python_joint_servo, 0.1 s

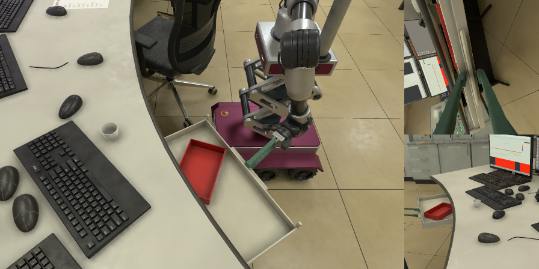R joints -73 83 16 111 -141 94 86, 238 525 9, 75 59 -30, -25 -18 -95, 27. Torso joints 128. Camera 454 1045 845, -4 -62 -78, -100 2 4
arm.servo_j([-1.268, 1.452, 0.278, 1.934, -2.459, 1.633, 1.502])
arm.gripper.move(0.027)
torso.move(0.128)

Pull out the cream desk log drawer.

arm.servo_j([-1.266, 1.450, 0.279, 1.936, -2.460, 1.631, 1.503])
arm.gripper.move(0.030)
